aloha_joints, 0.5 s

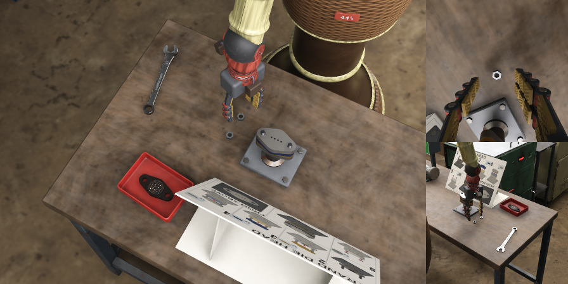R joints 29 25 50 89 0 16 -75, 451 -230 58, 0 0 -100, -73 69 0, 63. Torso joints 371. Camera 1139 -167 1356, -41 -8 -91, -15 99 -2
[0.503, 0.438, 0.869, 1.554, 0.002, 0.280, -1.316, 0.48, 0.371]

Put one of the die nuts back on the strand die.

[0.504, 0.506, 0.881, 1.507, 0.007, 0.250, -1.130, 0.23, 0.371]
